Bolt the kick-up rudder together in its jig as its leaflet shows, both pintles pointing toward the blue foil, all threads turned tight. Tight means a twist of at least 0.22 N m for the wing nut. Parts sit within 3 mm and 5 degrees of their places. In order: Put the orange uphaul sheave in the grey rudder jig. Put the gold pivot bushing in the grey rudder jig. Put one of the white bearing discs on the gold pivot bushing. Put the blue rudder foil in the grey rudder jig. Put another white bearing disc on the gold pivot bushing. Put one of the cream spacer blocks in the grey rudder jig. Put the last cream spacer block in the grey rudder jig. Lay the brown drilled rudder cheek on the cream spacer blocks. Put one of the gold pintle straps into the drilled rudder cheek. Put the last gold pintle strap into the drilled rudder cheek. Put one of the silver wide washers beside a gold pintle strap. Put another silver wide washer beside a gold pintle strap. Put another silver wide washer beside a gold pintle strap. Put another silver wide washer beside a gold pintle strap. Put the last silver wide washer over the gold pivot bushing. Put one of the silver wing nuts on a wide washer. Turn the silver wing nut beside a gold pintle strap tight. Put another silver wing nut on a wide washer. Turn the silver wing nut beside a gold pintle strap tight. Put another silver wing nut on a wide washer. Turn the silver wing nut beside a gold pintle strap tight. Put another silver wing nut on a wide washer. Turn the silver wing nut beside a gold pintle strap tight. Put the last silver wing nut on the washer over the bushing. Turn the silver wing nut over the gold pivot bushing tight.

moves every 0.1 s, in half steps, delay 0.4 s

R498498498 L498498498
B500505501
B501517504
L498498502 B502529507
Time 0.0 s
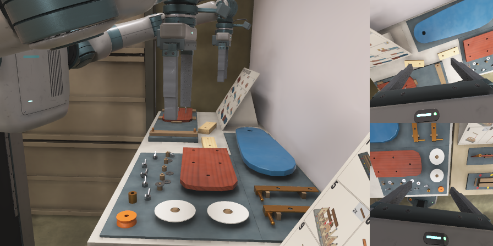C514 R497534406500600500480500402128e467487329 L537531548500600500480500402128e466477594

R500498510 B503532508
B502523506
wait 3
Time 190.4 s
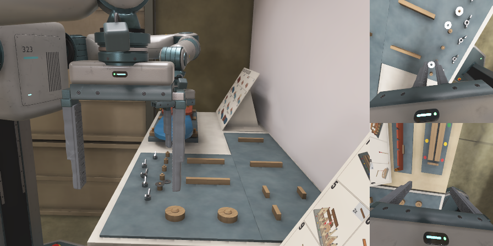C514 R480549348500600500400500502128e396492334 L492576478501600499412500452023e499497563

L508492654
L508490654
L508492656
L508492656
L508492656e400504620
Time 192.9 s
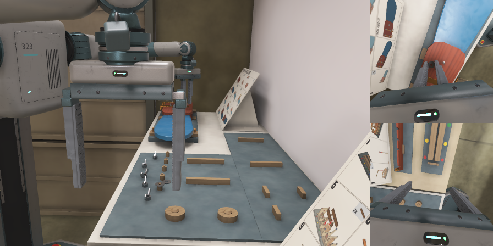C514 R480549348500600500400500502128e396491334 L502569621500600499412499452023e422504651

hold
hold
hold
hold
hold
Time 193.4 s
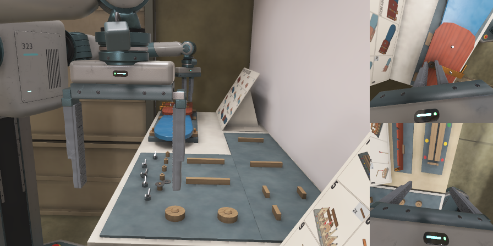C514 R480549348500600500400500502128e396491334 L503568637500600499412500452023e420505652

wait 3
L492502510
L487506520
L485512521
L487518516
L492522508
L496524502
L498524500
L498520498
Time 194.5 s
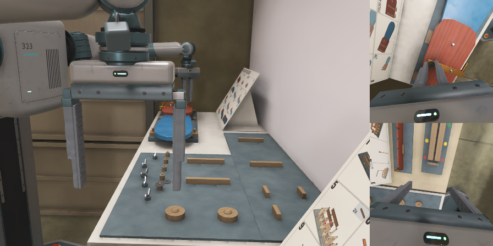C514 R480549348500600500400500502128e396491334 L502569639500600499412500452023e418505652

L498514498
hold
hold
hold
L498498500
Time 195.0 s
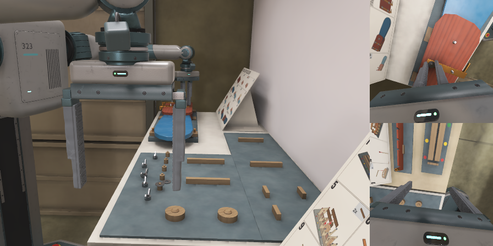C514 R480549348500600500400500502128e396491334 L502574640500600500412500452023e417505652

hold
L498498500500500500512
hold
hold
hold
L498494500
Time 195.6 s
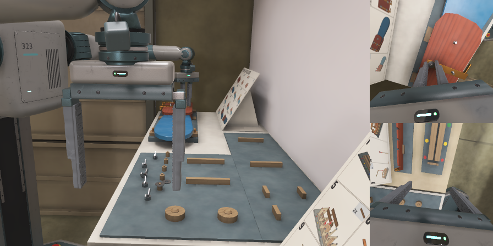C514 R480549348500600500400500502128e396491334 L502575640500600500412500452023e417505653

L498476500
L498454494
L495440464
L495440426500500500504
L490456390
L489476366
L487494351500500500500
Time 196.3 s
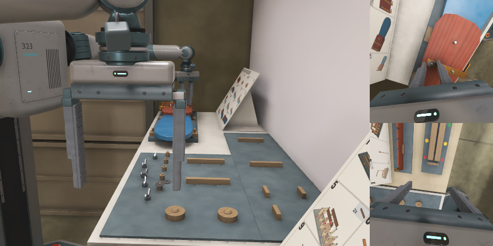C514 R480549348500600500400500502128e396491334 L502573640500600500412500452035e417505653

L488504345
L486508343
L486510343
L486510343
L486510343
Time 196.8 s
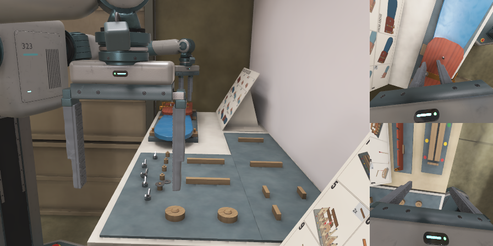C514 R480549348500600500400500502128e396491334 L501565621500600500412500452038e421504652

L488510343
Re504500502 L488510343e604486448
L488510343e610486440
L488508343e613480432
L486508343
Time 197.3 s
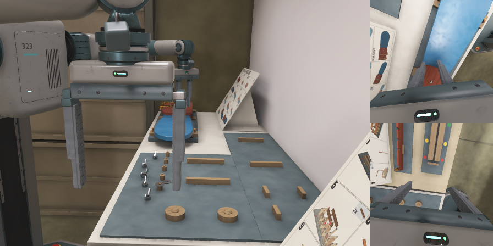C514 R480549348500600500400500502128e396491334 L499567592500600500412501452039e434502647

L486510345
L486510345
L486510345
L486510345e612492380
L488510343e609494368
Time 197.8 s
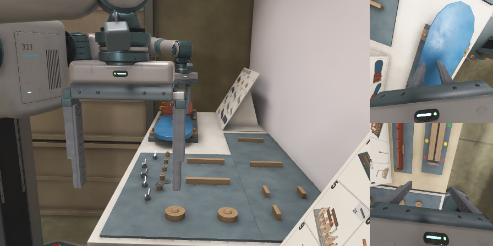C514 R480549348500600500400500502128e396491334 L497570562500600500412500452039e455499636

L488510343e601492364
L488512345e593498355
L486512345e583500353
L486510345e573502351
L486510345
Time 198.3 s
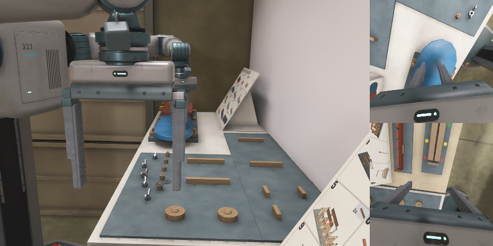C514 R480549348500600500400500502128e396490334 L495572533500600500412500452039e477497615

L488508345
L488508345
L488510345
L488510345e528510341
Re506498502 L488510345e520508343
